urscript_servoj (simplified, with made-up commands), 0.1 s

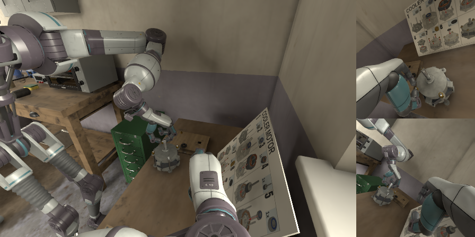R joints 77 30 -42 72 119 -80 -76, 771 -64 169, -9 56 -82, -14 81 57, 19, tips 24 31 133, 25 86 135, 8 54 93. L joints 113 49 -115 134 37 -90 123, 561 170 76, -1 -2 -100, -88 -48 2, 3, tips 24 -41 133, 27 -74 135, 9 -54 84. Torso joints 457. Base. Camera 811 -359 535, -27 82 -51, 96 28 -4
right: servoj([1.3361, 0.5221, -0.7398, 1.2494, 2.0803, -1.3960, -1.3268])
right: rq_move(214)
right: set_thumb([0.024, 0.031, 0.133])
right: set_index([0.025, 0.086, 0.135])
right: set_middle([0.008, 0.054, 0.093])
left: servoj([1.9673, 0.8581, -2.0108, 2.3310, 0.6463, -1.5623, 2.1389])
left: rq_move(248)
left: set_thumb([0.024, -0.041, 0.133])
left: set_index([0.027, -0.074, 0.135])
left: set_middle([0.009, -0.054, 0.084])
set_torso([0.457])
set_base([0.000, 0.000, 0.0000])

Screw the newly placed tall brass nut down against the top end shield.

right: set_thumb([0.024, 0.030, 0.133])
right: set_middle([0.008, 0.055, 0.093])
left: servoj([1.9094, 0.7348, -1.9152, 2.2389, 0.8855, -1.8345, 2.5460])
left: rq_move(255)
left: set_thumb([0.024, -0.045, 0.133])
left: set_index([0.027, -0.072, 0.135])
left: set_middle([0.008, -0.055, 0.093])
set_base([0.000, 0.000, 0.0003])
